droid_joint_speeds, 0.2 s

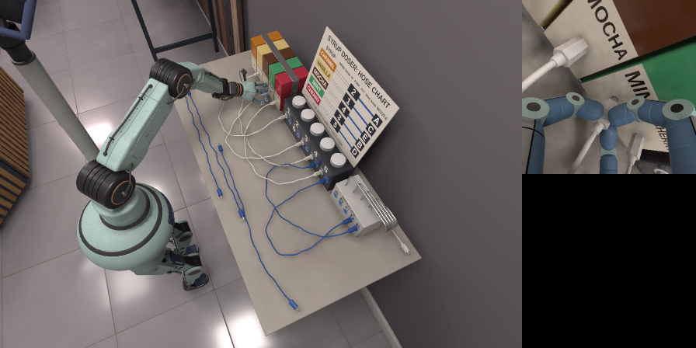R joints -37 62 77 61 -38 21, 684 368 53, 88 1 -47, 25 -86 44, 11, tips 0 -15 132, 7 4 128, -15 8 132. Torso joints 316. Base. Camera 246 -564 1086, 20 45 -87, 91 -40 -1

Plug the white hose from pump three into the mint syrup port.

[0.00, 0.00, 0.00, 0.00, 0.00, 0.00, 1.00, 0.000, 0.000, 0.000, 0.000, 0.000, 0.000, 0.000, 0.000, 0.000, 0.000, 0.000, 0.000, 0.00]
